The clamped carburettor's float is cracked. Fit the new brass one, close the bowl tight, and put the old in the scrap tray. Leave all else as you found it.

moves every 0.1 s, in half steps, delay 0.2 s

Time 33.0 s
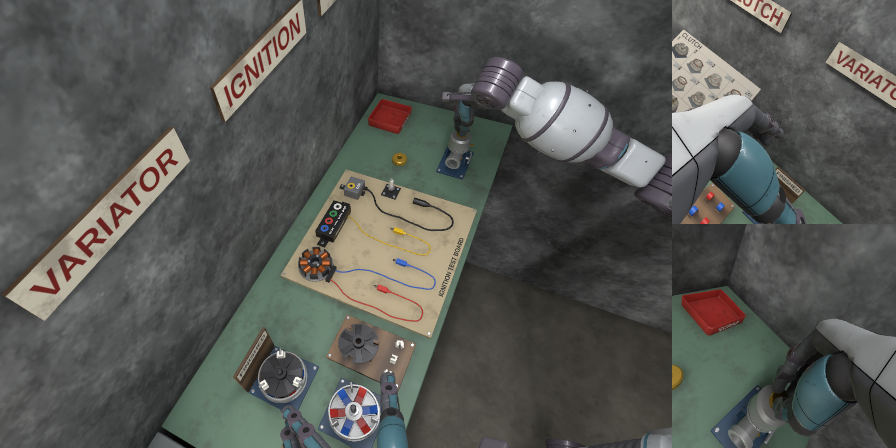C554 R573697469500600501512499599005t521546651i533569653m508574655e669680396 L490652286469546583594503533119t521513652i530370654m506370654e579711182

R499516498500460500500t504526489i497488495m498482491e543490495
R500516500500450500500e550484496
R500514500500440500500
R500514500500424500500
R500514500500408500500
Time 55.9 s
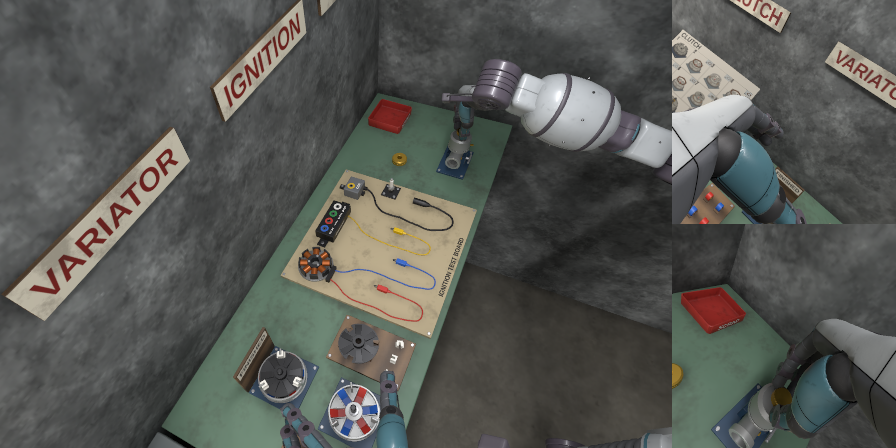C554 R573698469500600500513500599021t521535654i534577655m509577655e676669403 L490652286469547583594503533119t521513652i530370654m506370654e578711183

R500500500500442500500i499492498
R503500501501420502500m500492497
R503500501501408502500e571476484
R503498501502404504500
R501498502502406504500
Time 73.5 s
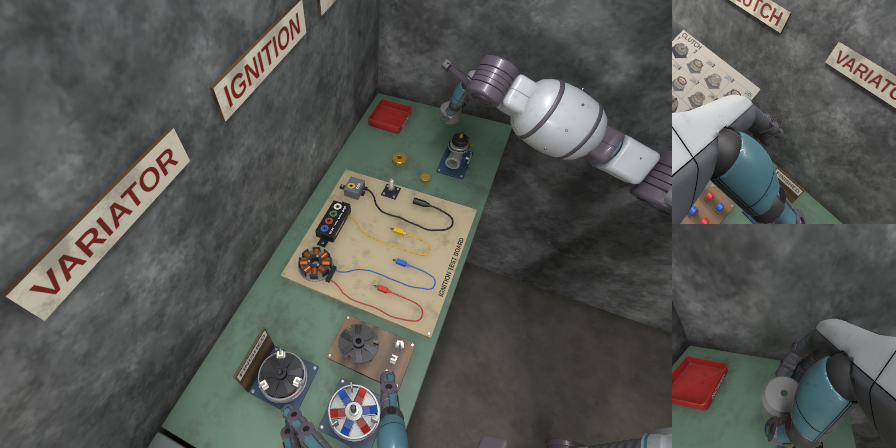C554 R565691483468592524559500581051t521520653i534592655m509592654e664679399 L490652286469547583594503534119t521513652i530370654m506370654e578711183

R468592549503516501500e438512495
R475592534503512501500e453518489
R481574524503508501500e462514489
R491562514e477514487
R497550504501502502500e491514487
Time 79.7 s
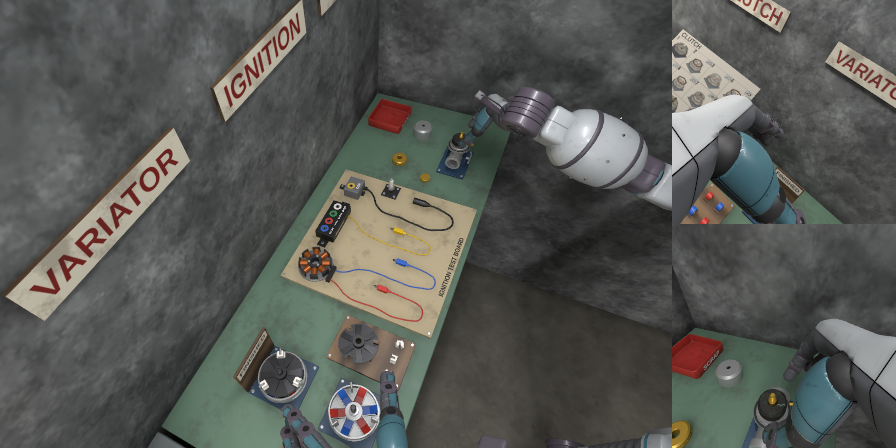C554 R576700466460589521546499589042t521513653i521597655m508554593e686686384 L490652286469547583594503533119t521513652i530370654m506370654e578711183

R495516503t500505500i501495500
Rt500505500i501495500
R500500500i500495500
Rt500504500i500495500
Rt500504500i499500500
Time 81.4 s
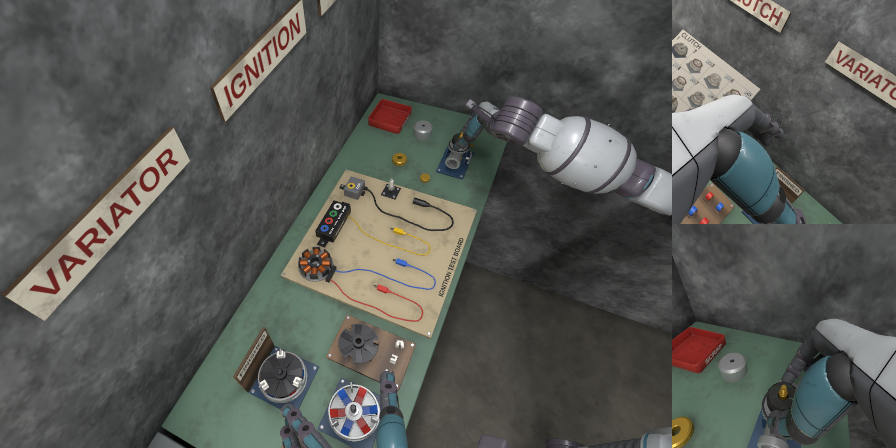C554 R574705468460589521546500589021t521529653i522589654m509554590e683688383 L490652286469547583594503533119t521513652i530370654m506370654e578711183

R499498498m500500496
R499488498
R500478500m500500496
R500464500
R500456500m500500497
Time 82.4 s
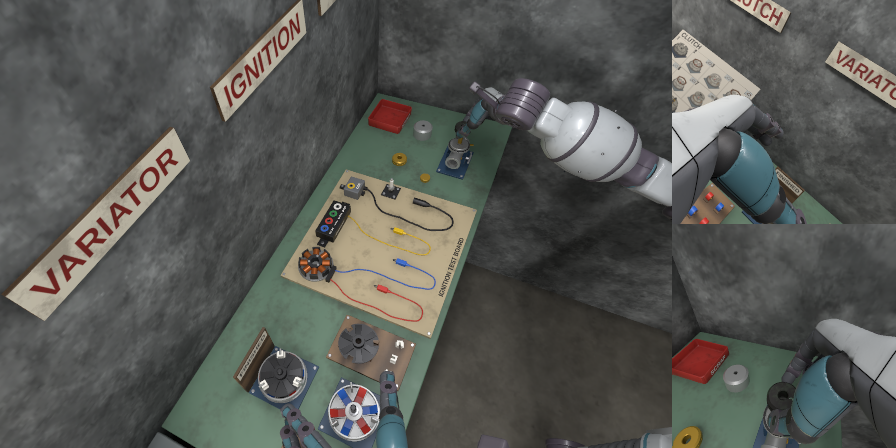C554 R574693468459589521546500589022t521530653i522589655m509555580e682685387 L490652286469547583594503533119t521513652i530370654m506370654e578711183

R463490545500480500500e485476531
R447510567500470500500e481472536
R434522583501466502500e472468540
R426526590502464504500e463462545
R424536591503462501500
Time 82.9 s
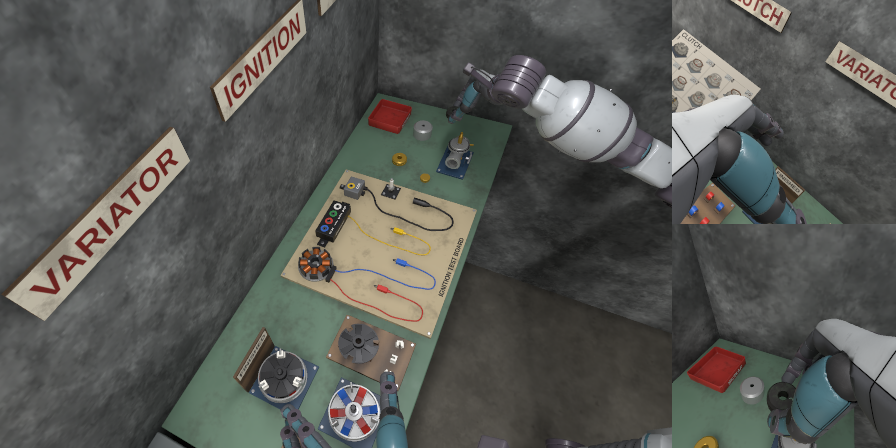C554 R566688476458590515534501594022t521530653i522589655m509556578e678679395 L490652286469547583594502533119t521513652i530370654m506370654e578711183

R426542590503462501500
R425544588502464504500
R428548586502466504500
R429548584502466504500e424452541
R440540571502472504500e430450538
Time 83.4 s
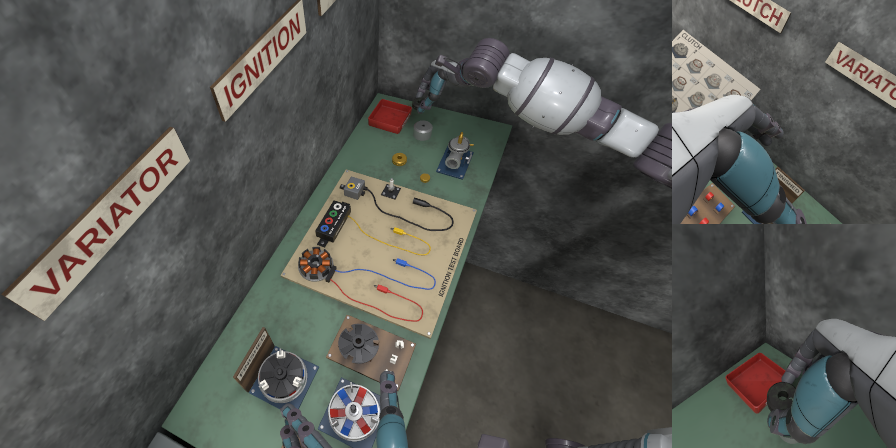C554 R546697499456590499501501600022t521530653i522589655m509556578e665668408 L490652286469547583594503534119t521513652i530370654m506370654e578711183

R453530557505478504500e439454531
R462528548504482503500e435470519
R469520544504486503500e430484508
R472522533501488502500e432496500
R481514519
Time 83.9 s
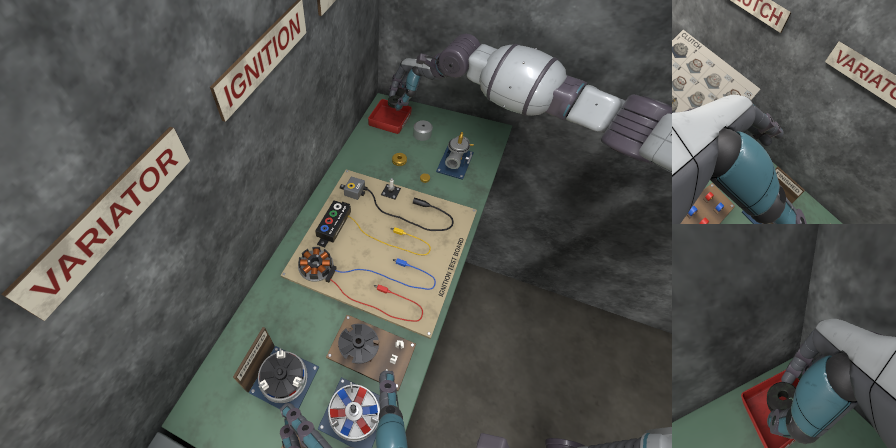C554 R532707516456589489476501597022t521530653i522589655m509556578e646656417 L490651286469547583594503534119t521513652i530370654m506370654e578711183

R492508507502498499500
hold
hold
hold
hold
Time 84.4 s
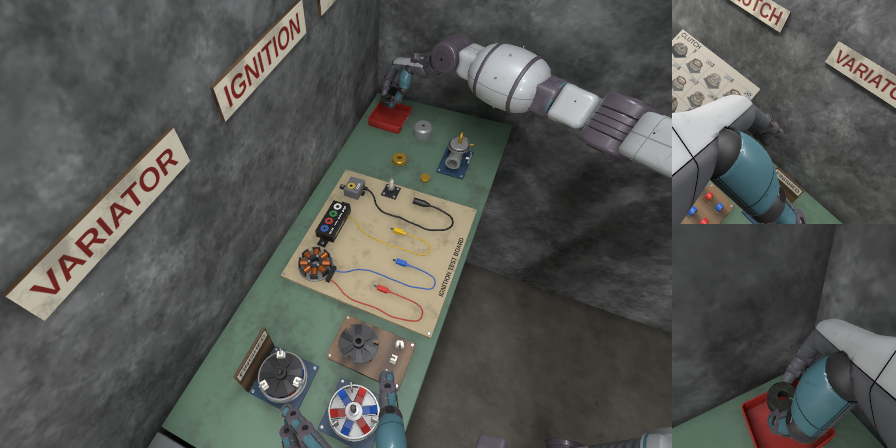C554 R528709520457589486470500596022t521530653i522589655m509556578e636655417 L490652286469547583594503533119t521513652i530370654m506370654e578711183

hold
R498502501
hold
hold
hold
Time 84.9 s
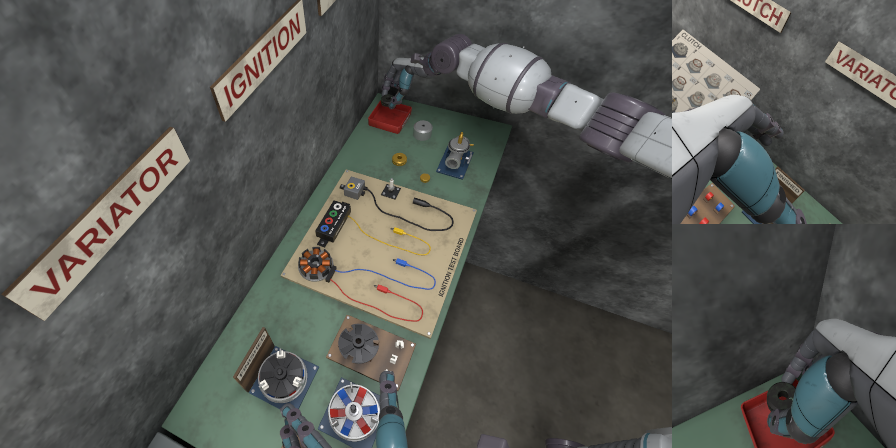C554 R528710520457589487471500596022t521530653i522589655m509556578e636655417 L490652286469547583594503533119t521513652i530370654m506370654e578711183

R504524495
R506548494
R506562494
R502556499
R500544500
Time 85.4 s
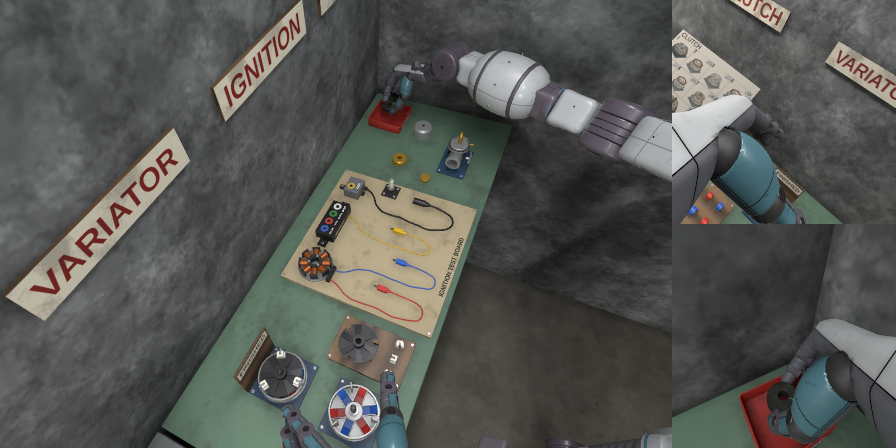C554 R529716519457589486471500596022t521530653i522589655m509556578e636657416 L490652286469547583594503533119t521513652i530370654m506370654e578711183

R499532498t500506499i501493499
R500514500t500502500i500498500
R500504500500502500500t500499500i500501500
hold
R500500500500500500500t500499500i500501500
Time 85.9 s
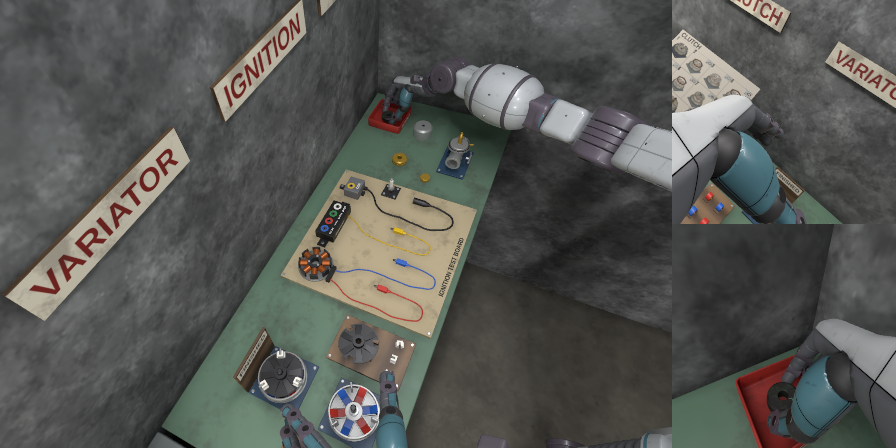C554 R529725519457589487471500596024t521529653i522589655m509556578e632660414 L490652286469547583594503533119t521513652i530370654m506370654e578711183

Rt500499500i500501500
Rt500497500i499503500
hold
Rt500497500i500501500m500499504
Rm500499507
Ri500499500m500500507
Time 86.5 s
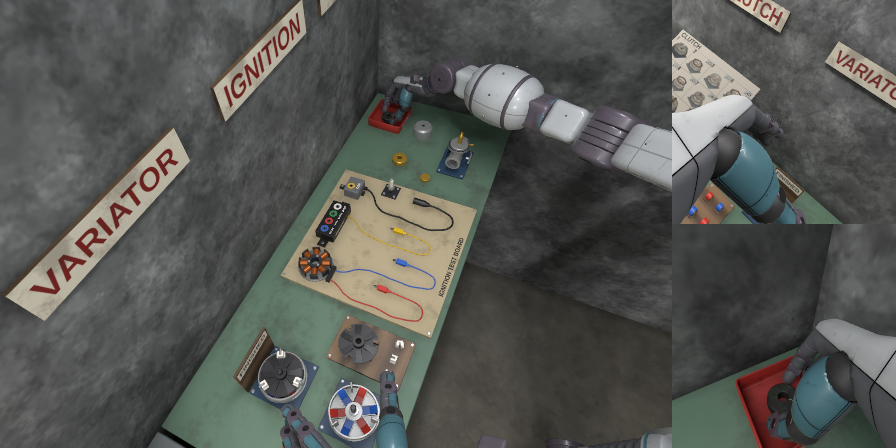C554 R529725519456589487471500596028t521526653i522593655m509556578e632661414 L490652286469547583594503533119t521513652i530370654m506370654e578711183

R503500501m500500508
Rm500500507
Rm500499506
Rm500500502
Rm500500502
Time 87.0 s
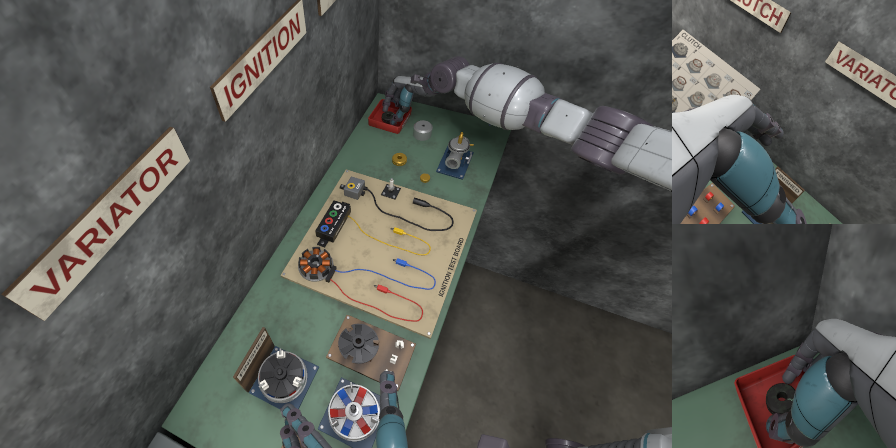C554 R529725519457589487471500596029t521524653i522592655m509555589e632660414 L490652286469547583594503533119t521513652i530370654m506370654e578711183

hold
R500496500
R500490500
R500482500
R500474500
R501464497t501497500i500503500
R502454492t501493500i500506500
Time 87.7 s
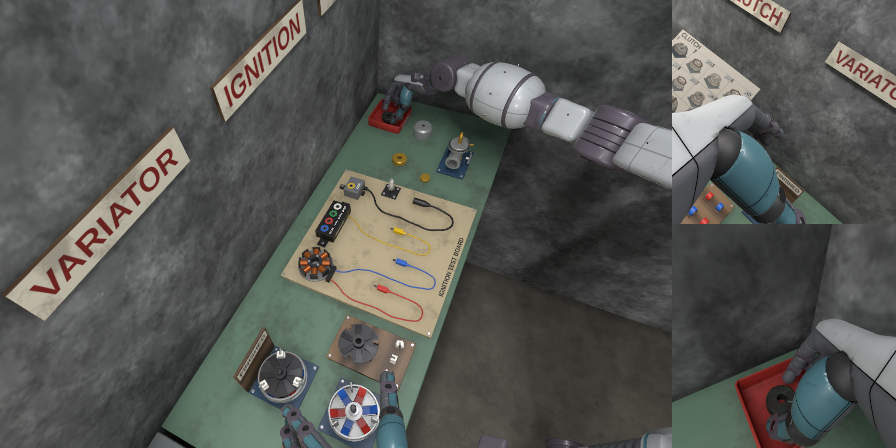C554 R529723519457589487471500596029t521524653i522592655m509555593e633660414 L490652286469547583594503533119t521513652i530370654m506370654e578711183

R504454473500506500500t500494500
R508462452499516498500e567508498
R512472425499524498500e573530483
R516476403498532496500e572546470
R518482386498538496500
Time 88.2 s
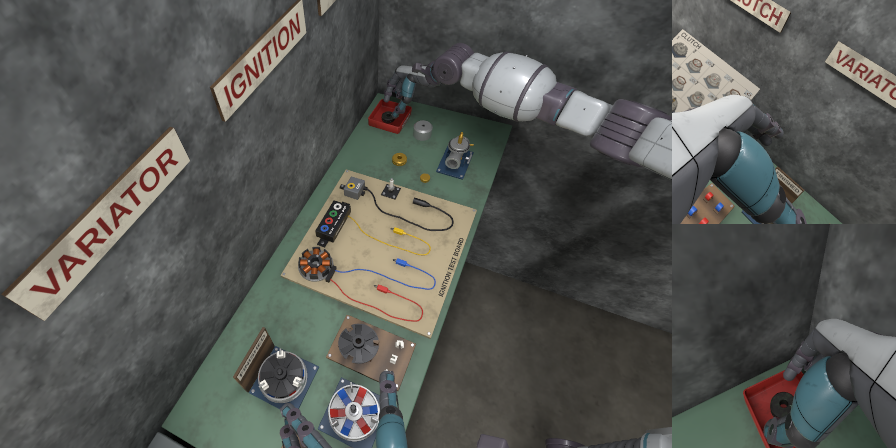C554 R530712514456589490477500597038t521518653i522598655m509555593e644659415 L490652286469547583594503533119t521513652i530370654m506370654e578711183

R519496379498540496500
R518508381498540496500
R518516390498536496500
R515520406498530496500e505544463
R508520427496524497500e497530474
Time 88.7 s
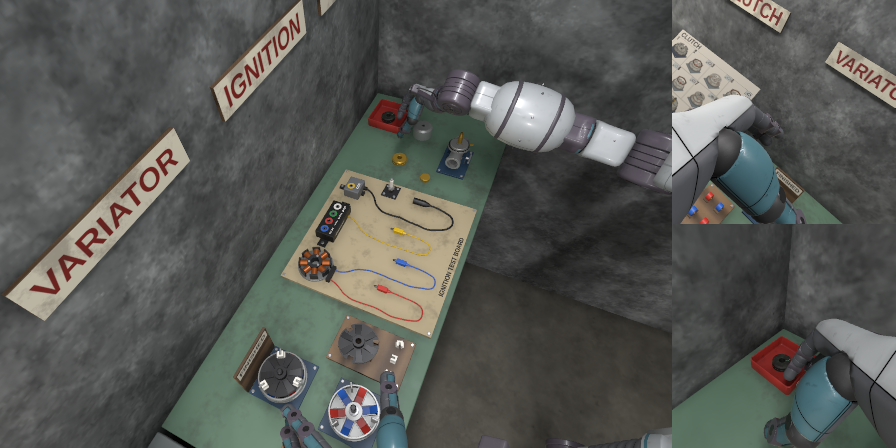C554 R535709487457590505510499599038t521518653i522598655m509555593e659673405 L490652286469546583594503533119t521513652i530370654m506370654e578711183

R504514452496516497500e493520483
R502510478e493512492
hold
R500502500499500498500
hold
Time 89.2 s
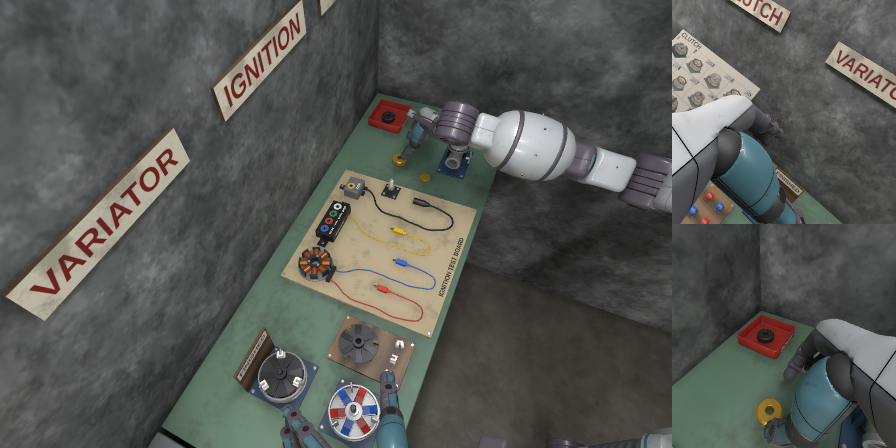C554 R538712470459590513529500596038t521518653i522598655m509555593e660681398 L490652286469547583594503533119t521513652i530370654m506370654e578711183

hold
hold
R494522501
R488544504
R484554504
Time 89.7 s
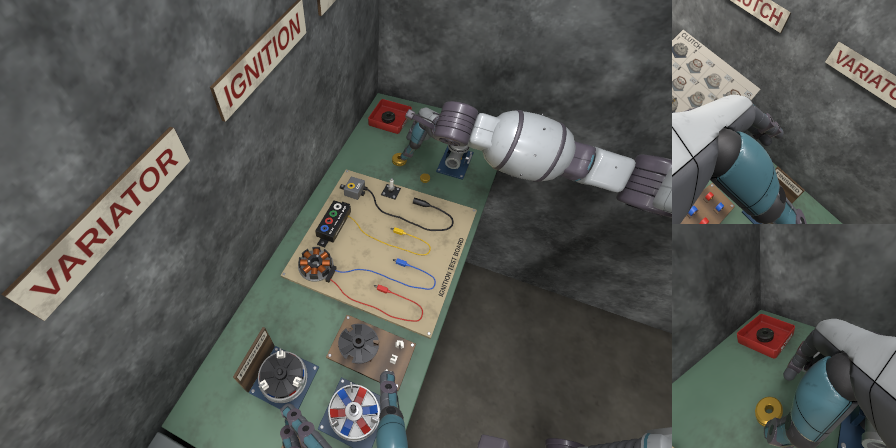C554 R538712470460591513529500596038t521518653i522598655m509555593e659681399 L490652286469547583594503533119t521513652i530370654m506370654e578711183

R482546505t500504500i500498500
R484538504t500507500i500495500
R488528504e489502497
R495514503t500505500i500495500
Rt500504500i500495500
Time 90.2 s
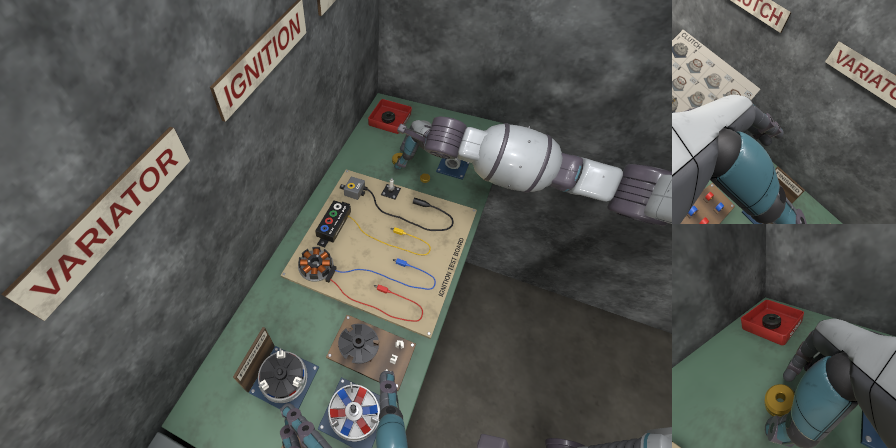C554 R534724472460591512529500596032t521523653i522595655m509555593e655685396 L490652286469547583594503533119t521513652i530370654m506370654e578711183

R502504499t500504500i500495500
Rt500504500i501495500
Rt500504500i501494500
Rt500502499i500497499
Rt500505499i500494499m500500498
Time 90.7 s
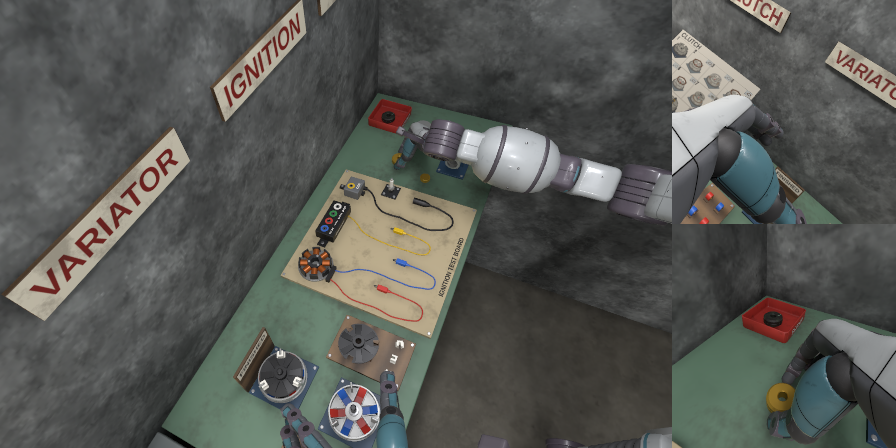C554 R533725472460591512529500596024t521528654i522589655m509555593e654684396 L490652286469547583594503533119t521513652i530370654m506370654e578711183

Rt501509498i501492498m500499496
R500494500t501510498
R502474499t501510498i501491498m500500496
R504446500m500500496
R520420498500502500500m500500496
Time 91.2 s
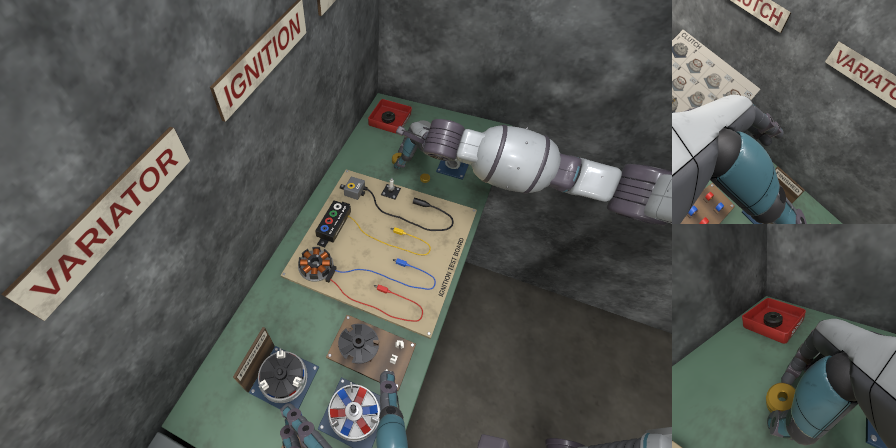C554 R533725472460591512529500596022t521529653i522588654m509554589e654684396 L490652286469547583594503533119t521513652i530370654m506370654e578711183

R538404495499504498500m500500496e530470522
R555396493499506498500e542468523
R565396494500508500500m500500496e545472516
R582414492500510500500e554482503
R595434492497514499500m500500497e561490492
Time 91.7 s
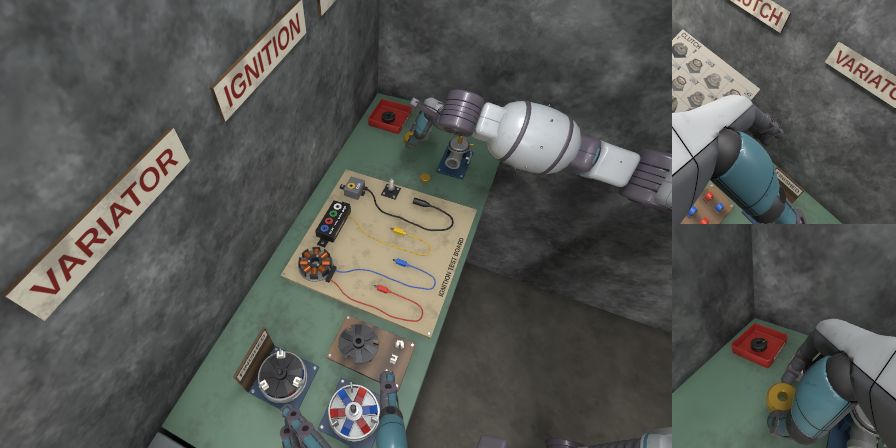C554 R542702471460591514532499595022t521529653i522588654m509554583e660679400 L490652286469547583594503533119t521513652i530370654m506370654e578711183

R605464489497514499500m500501498e567502477
R605486489499514498500e568512466
R587504492499512498500e556516465
R561514495499510498500e538512473
R535528497
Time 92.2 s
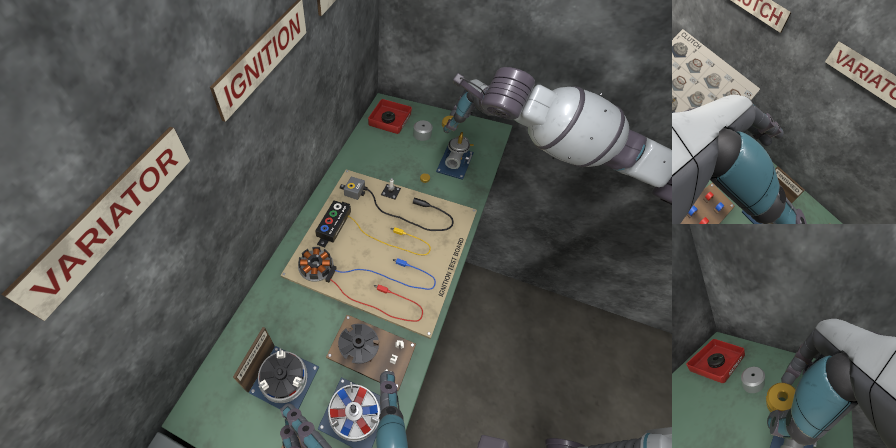C554 R567689468461590518543500590022t521529653i522588654m509555580e677678396 L490652286469546583594503533119t521513652i530370654m506370654e578711182

R515528499
R504522500
hold
hold
hold
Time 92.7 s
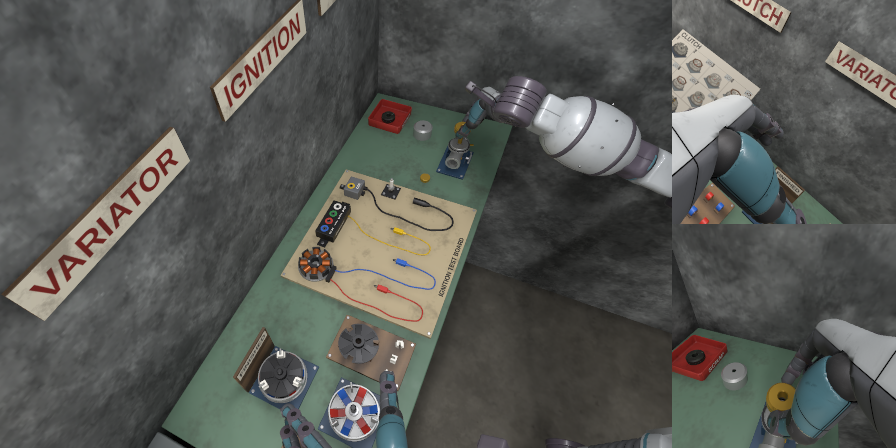C554 R574695468463591519546500589022t521529653i522588654m509555579e683681390 L490652286469547583594503533119t521513652i530370654m506370654e578711183

hold
R501502502
R503504501
R502508499
R500510500
R500510500
R500510500
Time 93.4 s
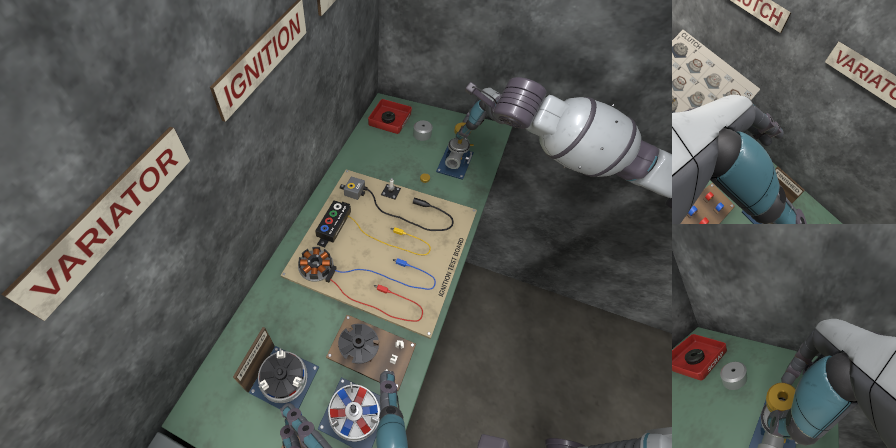C554 R574696468463591519546500589022t521529653i522588654m509555579e683681390 L490652286469547583594503533119t521513652i530370654m506370654e578711183

R500512500
R500512500
R500512500
R500512500
R500512500
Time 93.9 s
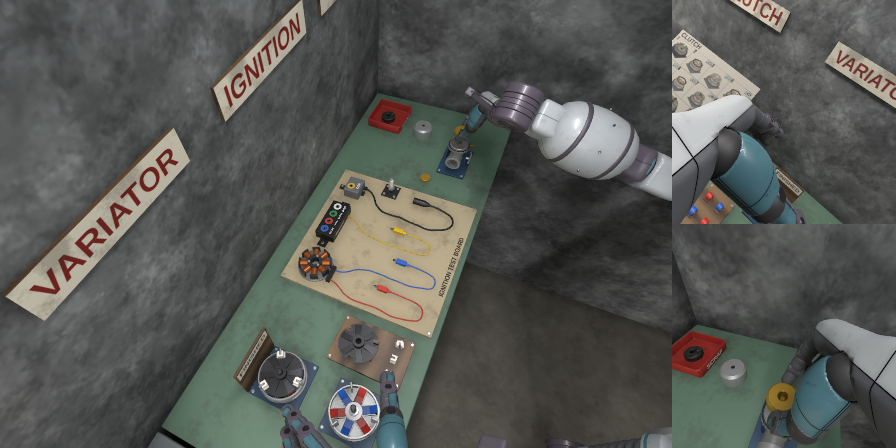C554 R574699468463591519546500589022t521529653i522588654m509555579e683682389 L490652286469547583594503533119t521513652i530370654m506370654e578711183

R500510500e504498500
R500510500
R500510500
R502512499
R500510500
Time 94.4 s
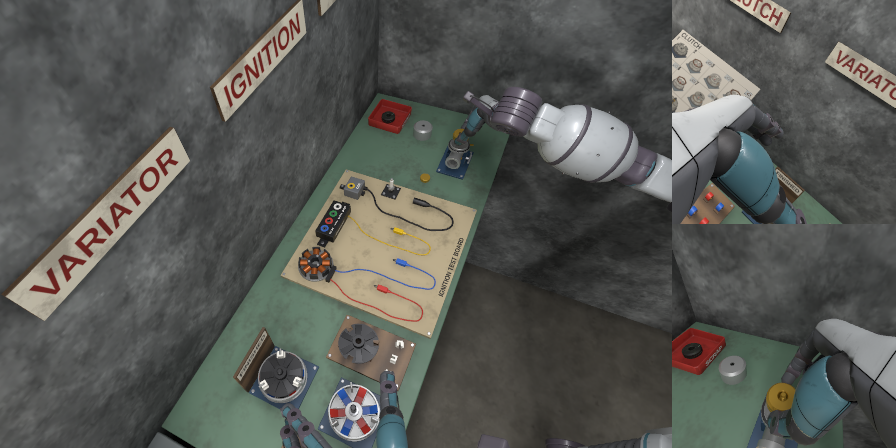C554 R574702468463591519546500589022t521529653i522588654m509555579e684682389 L490652286469547583594503533119t521513652i530370654m506370654e578711183

R500510500
R500510500
R500512500
R500510500
hold
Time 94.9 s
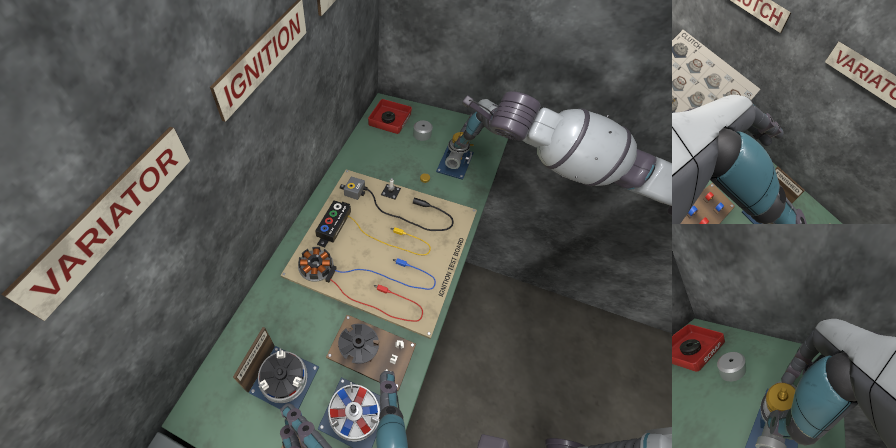C554 R574705468463591519546500589022t521529653i522588654m509555579e684684387 L490652286469547583594503533119t521513652i530370654m506370654e578711183

R500502500
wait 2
Rt500505499i500495499
R500502500500502500500t499500500i500499500
Rt500499500i500501500
R500500500500500500500
R504484498t500499500i500501500
R509462495t500499500i500501500e509488509
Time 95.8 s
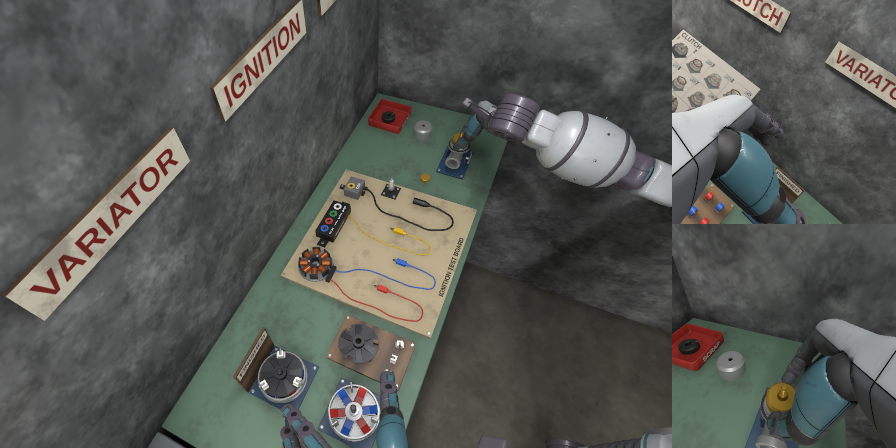C554 R574705468463591520547500588024t521527653i522589654m509555579e684684387 L490652286469547583594503533119t521513652i530370654m506370654e578711183

R512444493t500494500i499505500m500500501e511484512
R514438492t500491500i499509500m500499506e509484513
R512446493i499507500m500498509e506486511
R509462495m500499509
R504480498i500501500m500500507
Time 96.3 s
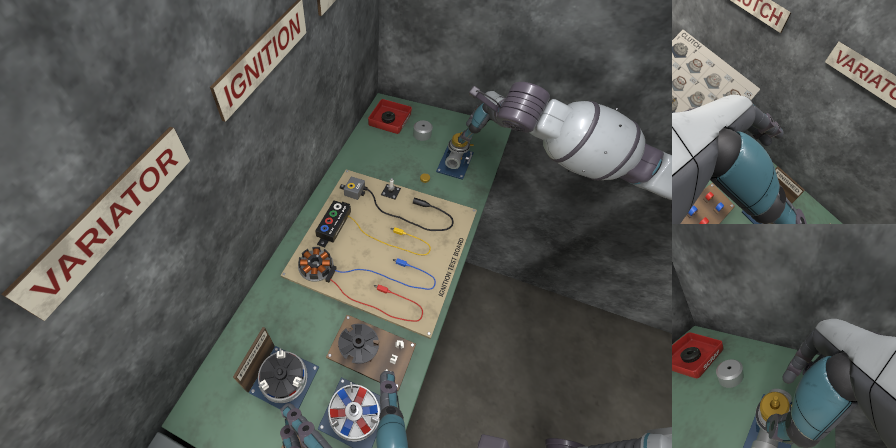C554 R576695467462591520546500589032t521522653i521594654m509555581e686682389 L490652286469547583594503533119t521513652i530370654m506370654e578711183

hold
Rm500501503
hold
hold
Rt500497501i501505501m499500505
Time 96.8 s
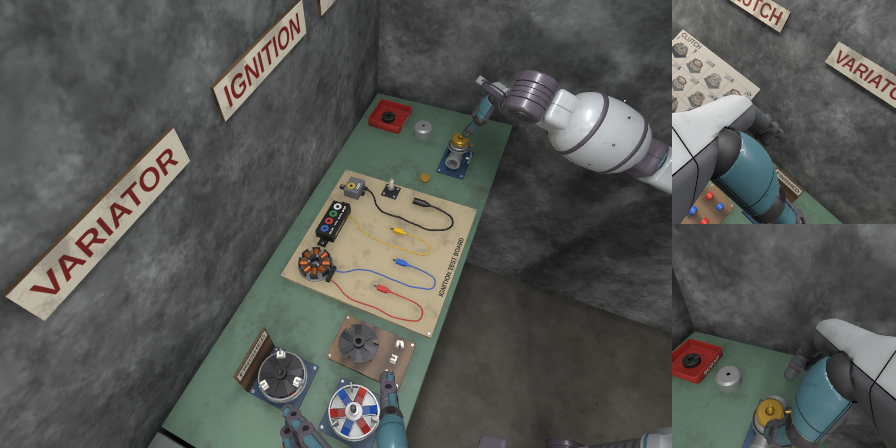C554 R577690466463591519546500589038t521517653i521598654m509554593e686680390 L490652286469547583594503533119t521513652i530370654m506370654e578711183

Rt500487502i505515502m498506527
Rt500477501i508523501m498527550
Rt500474498i509523499m501566553
Rt500482497i504513498m502563533
Ri505508498m501547510
Ri503504499m501521500
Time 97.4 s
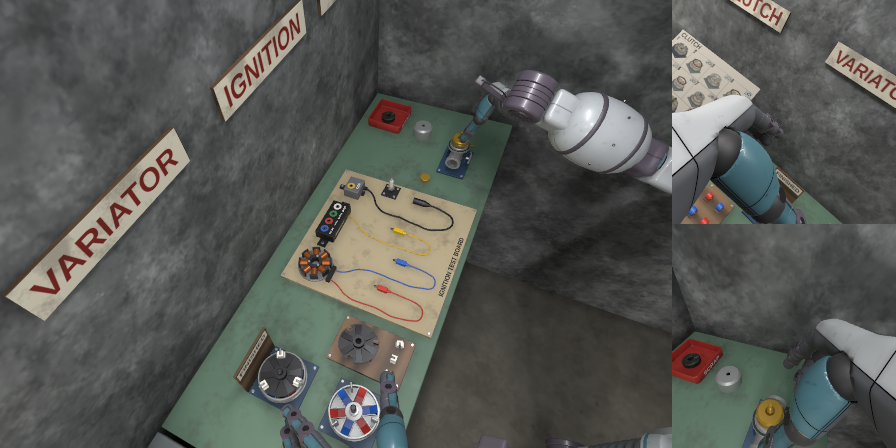C554 R577690466463591519546500589086t521495654i529622656m508581645e686680390 L490652286469547583594503533119t521513652i530370654m506370654e578711183

hold
R499500503t500501501i501498501m500497500
R488500520500506500500t500505501i500493501m500491500
R472498540500514500500t500508501i500490501m500488500
R453498564499522498500t500511501i500491500m500489500
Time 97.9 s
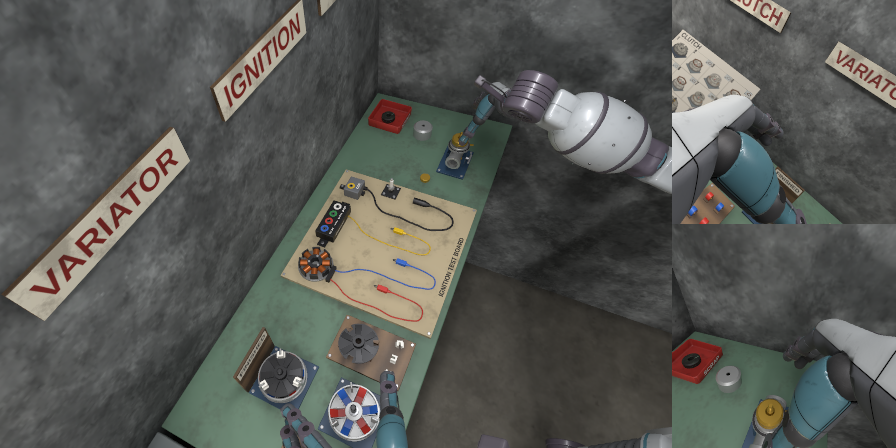C554 R577690466463591519546500589119t521487652i533629654m509629655e686680390 L490652286469547583594503533119t521513652i530370654m506370654e578711183

R442502579498528496500t500511501m500489500e407474559
R439512585499530498500i500495499m500489500e398472555
R442528581499530498500i500493499m500495500e399480541
R453548569500524500500t500501498i500491499m500495500e414492521
R466568550500516500500t500505499i500497500e437506505
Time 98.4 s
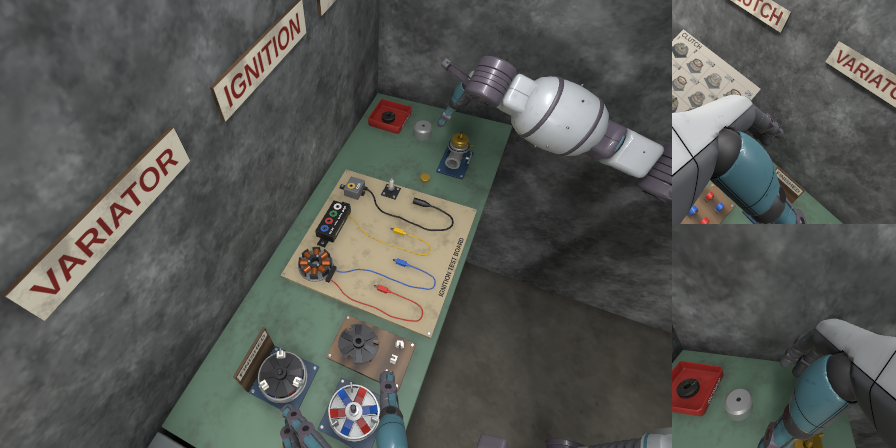C554 R566691483468591525563500578090t521502655i533615655m509611655e666676401 L490652286469547583594503534119t521513652i530370654m506370654e578711183

R478564530502510499500t500508499i500496500e460512494
R486548517502506499500t500501500m500498500e476512493
R495526507t500503501i500494500m500496500e490508494
Rt500502500i500499500m501500500e500504496
R500500500501500502500m500499500
